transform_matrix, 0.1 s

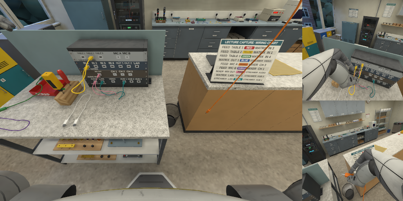R 492 -331 1423, 47 48 -74, 71 -71 0, 2, tips 16 35 134, 19 57 136, 7 49 67, -11 47 60. L 491 423 1342, 37 -53 -76, -82 -57 0, 12, tips 15 -31 134, 16 -70 135, 7 -47 80, -11 -44 71. Base. Head 0 48. Camera 132 1 1410, 67 0 -74, 0 -100 0
right matrix: 0.525 0.709 0.471 0.492 0.525 -0.706 0.476 -0.331 0.670 -0.003 -0.743 1.423; gripper: 0.002; thumb: 0.016 0.035 0.134; index: 0.019 0.057 0.136; middle: 0.007 0.049 0.067; ring: -0.011 0.047 0.060
left matrix: 0.439 -0.819 0.370 0.491 -0.625 -0.574 -0.529 0.423 0.646 0.001 -0.764 1.342; gripper: 0.012; thumb: 0.015 -0.031 0.134; index: 0.016 -0.070 0.135; middle: 0.007 -0.047 0.080; ring: -0.011 -0.044 0.071
base: 0.000 0.000 0.000
head: 0.001 0.836

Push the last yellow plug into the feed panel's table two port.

right gripper: 0.000; thumb: 0.022 0.051 0.130; index: 0.021 0.041 0.130
left matrix: 0.439 -0.819 0.370 0.491 -0.625 -0.574 -0.529 0.423 0.646 0.001 -0.763 1.342; thumb: 0.015 -0.030 0.134
head: 0.001 0.833
